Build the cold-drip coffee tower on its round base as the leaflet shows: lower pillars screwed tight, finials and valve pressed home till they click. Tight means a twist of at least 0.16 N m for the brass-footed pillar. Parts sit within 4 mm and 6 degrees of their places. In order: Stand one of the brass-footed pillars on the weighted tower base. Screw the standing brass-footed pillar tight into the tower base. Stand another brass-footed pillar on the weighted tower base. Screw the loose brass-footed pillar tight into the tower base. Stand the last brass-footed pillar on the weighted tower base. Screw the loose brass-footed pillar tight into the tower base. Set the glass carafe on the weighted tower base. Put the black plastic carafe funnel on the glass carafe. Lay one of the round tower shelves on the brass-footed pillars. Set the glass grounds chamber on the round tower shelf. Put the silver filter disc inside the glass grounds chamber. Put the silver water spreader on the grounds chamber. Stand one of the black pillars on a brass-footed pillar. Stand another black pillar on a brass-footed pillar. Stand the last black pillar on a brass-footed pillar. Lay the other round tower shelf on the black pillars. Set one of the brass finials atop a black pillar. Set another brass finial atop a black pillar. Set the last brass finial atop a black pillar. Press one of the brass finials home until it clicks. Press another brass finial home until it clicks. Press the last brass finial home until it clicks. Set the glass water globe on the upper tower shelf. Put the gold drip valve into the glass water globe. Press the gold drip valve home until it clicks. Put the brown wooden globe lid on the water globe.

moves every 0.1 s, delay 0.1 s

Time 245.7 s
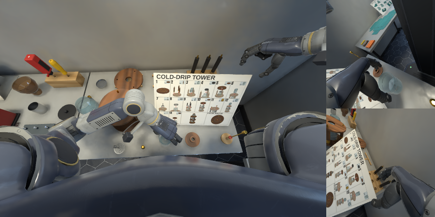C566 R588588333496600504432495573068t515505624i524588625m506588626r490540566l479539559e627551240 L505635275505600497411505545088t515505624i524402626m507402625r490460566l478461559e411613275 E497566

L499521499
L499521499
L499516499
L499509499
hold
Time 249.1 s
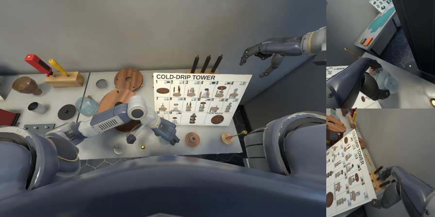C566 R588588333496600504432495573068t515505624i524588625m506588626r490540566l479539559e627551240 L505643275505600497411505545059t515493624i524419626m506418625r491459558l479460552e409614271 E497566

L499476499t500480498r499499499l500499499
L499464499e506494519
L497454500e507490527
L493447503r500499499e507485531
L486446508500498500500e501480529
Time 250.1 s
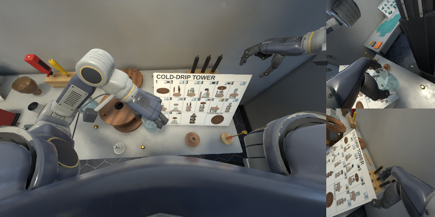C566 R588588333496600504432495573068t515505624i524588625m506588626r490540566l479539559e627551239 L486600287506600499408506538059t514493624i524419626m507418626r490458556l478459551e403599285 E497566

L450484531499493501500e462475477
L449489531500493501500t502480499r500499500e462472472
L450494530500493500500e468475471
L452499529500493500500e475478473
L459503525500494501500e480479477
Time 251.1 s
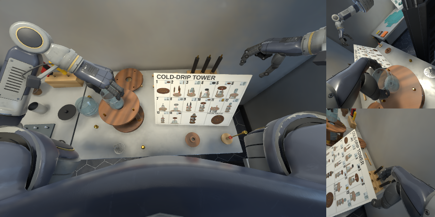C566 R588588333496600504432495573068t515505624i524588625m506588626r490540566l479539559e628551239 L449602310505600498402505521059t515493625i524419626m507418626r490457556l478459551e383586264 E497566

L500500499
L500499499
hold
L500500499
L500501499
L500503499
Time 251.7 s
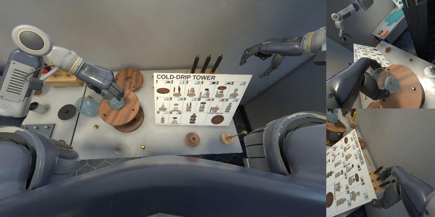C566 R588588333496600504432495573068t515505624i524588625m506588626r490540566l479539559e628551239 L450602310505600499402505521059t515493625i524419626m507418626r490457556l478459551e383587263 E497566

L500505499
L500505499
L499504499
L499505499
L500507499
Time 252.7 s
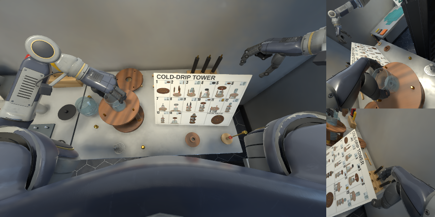C566 R588588333496600504432495573068t515505624i524588625m506588626r490540566l479539559e628551239 L450609310506600499402506521059t515493625i524419626m507418626r490457556l478459551e384590261 E497566

L500501499t501485499i499507499m500507498
Lt500495500i500502500m500502500
Lt500501500i500499500m500499500
L499500499t500502500i500498500m500498500
Lt500503500i500497500m500497500
Lt500504500i500496500m500496500
Lt500509500i500488500m500488500r500501502l500501501
Lt500506500i500490500m500490500r500502506l500502505
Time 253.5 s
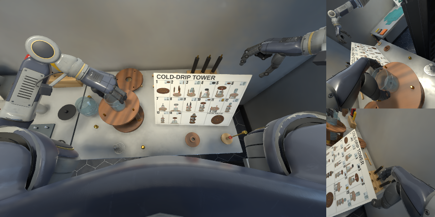C566 R588588333496600504432495573068t515505624i524588625m506588626r490540566l479539559e628551239 L449609310505600499402505521071t515499625i524412626m507412626r490457557l478459551e384590261 E497566

Lr500501504l500501504
Lr500501503l500501503
Lr500500502l500500502
hold
Lr500500502
L500499499r500500502l501500502
L500497499
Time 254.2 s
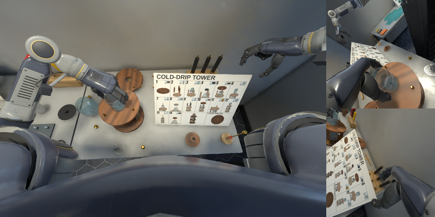C566 R588588333496600504432495573068t515505624i524588625m506588626r490540566l479539559e628551239 L449609310505600499402506521082t515502625i524405626m507405626r490459563l478460557e384590261 E497566

L500491499r500500502
L499484499l500500501e496488506
L499481499
L500482499r500501501
L500489499
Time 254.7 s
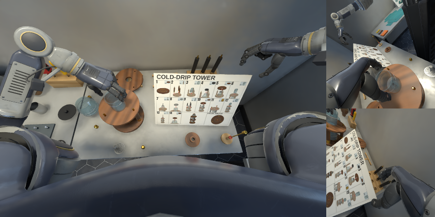C566 R588588333496600504432495573068t515505624i524588625m506588626r490540566l479539559e628551239 L449601310505600499402505521082t515502625i524405626m507405625r490459565l478460559e383586264 E497566

L500496499
hold
hold
L499495494500503500500t500496500i500503500m500504500
L498490487500506500500t500489500i500511500m500512500e496492500
L496491475500512500500t500489500i500511500e491485492
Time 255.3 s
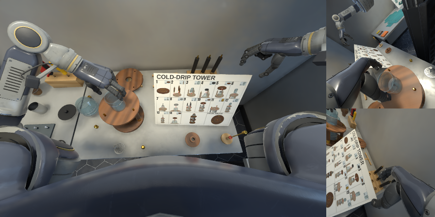C566 R588588333496600504432495573068t515505624i524588625m506588626r490540566l479539559e628551239 L450600309505600499403506523081t515502625i524406626m507405626r490460566l478460559e383585264 E497566

L494495464500517500500t500489500i500511500m500512500e488479484
L493503455500522500500t500490500i500511500m500512500e487475477
L493511449500525500500t500490500i500512500m500512500e487474472
L493520449500526500500t500490500i500511500m500507500e489475471
L494529452499524500500t500491500i500506500m500506500e494483475
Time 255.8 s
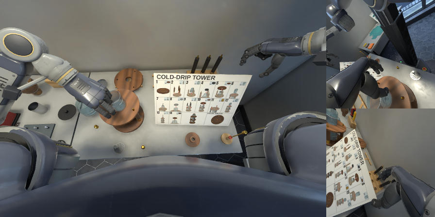C566 R588588333496600504432495573068t515505624i524588625m506588626r490540566l479539559e628551240 L446600286504600498419505558042t515484625i524426626m507426626r490460566l478460559e375571251 E497566

L495537459499521500500t500499499m500503499e496490478
L495543465499518500500t501494499i499505499m500507499r500500499l501500499e499500482
L496548473500513500500t500499500i500502500m500501500r499500500l501500500e503513485
L497550480500509500500t501492499i499504499m500503499r500500499l500500499e505519488
L498546487500506500500t500499500i500498500m500498500r500500501l500500501
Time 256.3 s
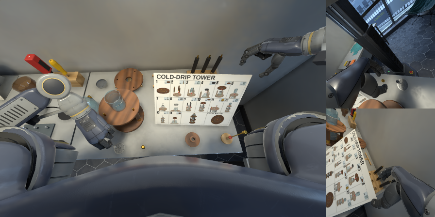C566 R588588333496600504432495573068t515505624i524588625m506588626r490540566l479539559e628551240 L444623268503600496442505581029t515476624i524432625m507432625r490460565l479460559e376573241 E497566

L498539493500504500500
L499530497
L500521498
L500511499
hold
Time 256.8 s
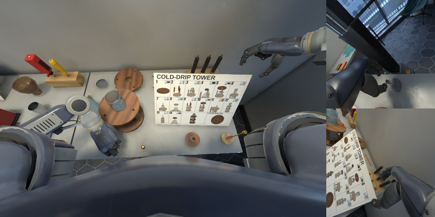C566 R588588333496600504432495573068t515505624i524588625m506588626r490540566l479539559e628551240 L443641265503600495446506584029t515475624i524431625m507431625r490460566l479461560e378580240 E497566

hold
hold
L500503499
L500506499
L500510499
L500513499
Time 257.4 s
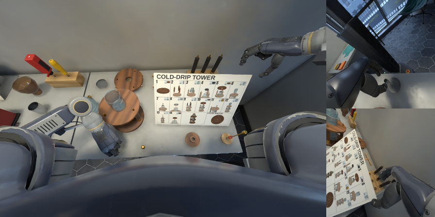C566 R588588333496600504432495573068t515505624i524588625m506588626r490540566l479539559e628551240 L444643265503600495446505584029t515475624i524431625m507431625r490460566l479461560e378581240 E497566

L500512499
L500509499
L500505499
hold
hold
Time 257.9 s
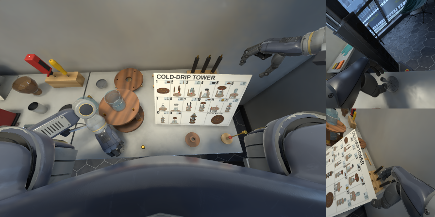C566 R588588333496600504432495573068t515505624i524588625m506588626r490540566l479539559e628551240 L444648265503600495446505584029t515475624i524431625m507431625r490460566l479461560e379582240 E497566

Lt500497500i500503500m500503500
Li500504500m500504500
Lt500497500i500504500
Lt499497500i500504500m500504500
Li500504500m500504500
Lt500497500i500504500m500504500
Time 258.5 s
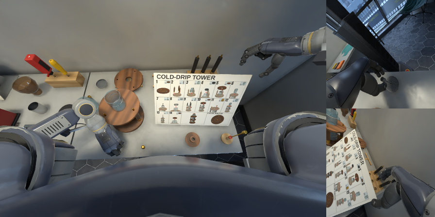C566 R588588333496600504432495573068t515505624i524588625m506588626r490540566l479539559e628551240 L444648265503600495446505584020t515471624i524436625m507436625r490460566l479461560e379582240 E497566

Lt500497500i500504500m500504500
Li500504500m500504500
Lt500497500i500504500m500504500
Lt500497500i500505500m500504500
Lt500497500i500505500m500504500
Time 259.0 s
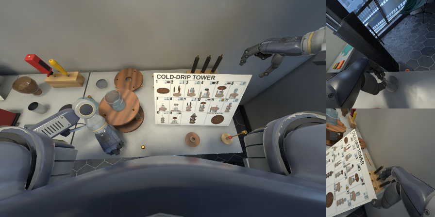C566 R588588333496600504432495573068t515505624i524588625m506588626r490540566l479539559e628551240 L444648265503600495446505584010t515467624i524442625m507442625r490460566l479461560e379582240 E497566

Lt500499500i500505500m500504500
Li500501500m499500500
Lt500495499i499502499m499501499r500500499l500500499
Lt501490497i499503498m500502498r500500497l500500497
Lt501492498
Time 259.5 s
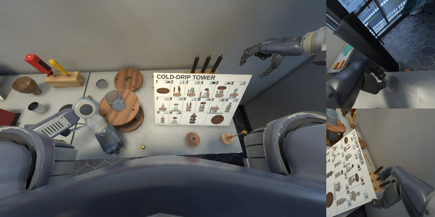C566 R588588333496600504432495573068t515505624i524588625m506588626r490540566l479539559e628551240 L444648265503600495446505584008t515467624i524444626m506444625r490460566l479460559e379582240 E497566

Lt501494499r500500497
Lt501495499i499504499r500500497l501499498
Lr500500497l501499498
Lr500500497l501499498
Lm499503499r500499498l500500498
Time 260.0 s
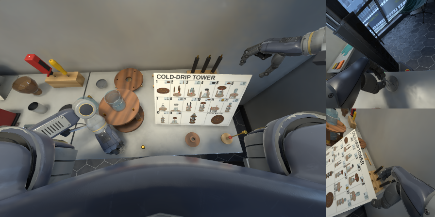C566 R588588333496600504432495573068t515505624i524588625m506588626r490540566l479539559e628551240 L444648265503600495446505584006t515466624i524444626m507444625r490460560l479459555e379582240 E497566

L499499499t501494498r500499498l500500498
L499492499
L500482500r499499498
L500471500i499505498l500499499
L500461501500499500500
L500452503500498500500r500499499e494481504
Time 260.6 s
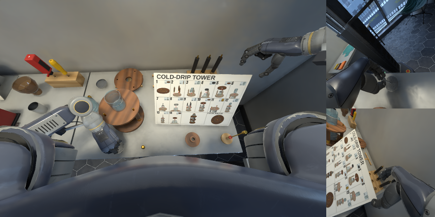C566 R588588333496600504432495573068t515505624i524588625m506588626r490540566l479539559e628551240 L444638265503600496446505584006t515466624i524444625m506445625r490459558l478459553e377578240 E497566

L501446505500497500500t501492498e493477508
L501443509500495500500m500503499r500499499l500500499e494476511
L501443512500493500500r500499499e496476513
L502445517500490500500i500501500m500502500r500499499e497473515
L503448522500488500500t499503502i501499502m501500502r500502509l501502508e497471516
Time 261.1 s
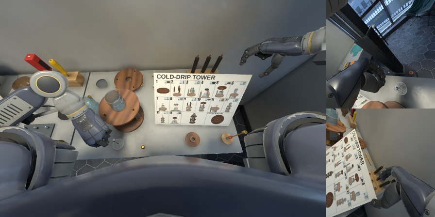C566 R588588333496600504432495573068t515505624i524588625m506588626r490540566l479539559e628551240 L444608271503600496438505578000t516459622i523448624m506448624r490457557l478459552e374565246 E497566

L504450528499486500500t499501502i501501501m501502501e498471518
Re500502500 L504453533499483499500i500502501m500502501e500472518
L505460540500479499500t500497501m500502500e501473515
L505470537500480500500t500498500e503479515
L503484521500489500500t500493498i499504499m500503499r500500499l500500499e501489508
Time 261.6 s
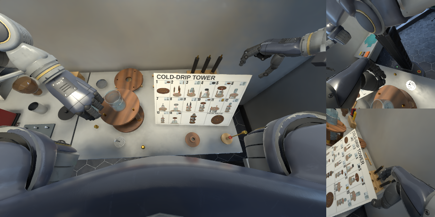C566 R588588333496600504432495573068t515505624i524588625m506588626r490540566l479539559e628551240 L447584288504600497417505556000t515460625i524449626m506449625r490460566l479461560e374550255 E497566

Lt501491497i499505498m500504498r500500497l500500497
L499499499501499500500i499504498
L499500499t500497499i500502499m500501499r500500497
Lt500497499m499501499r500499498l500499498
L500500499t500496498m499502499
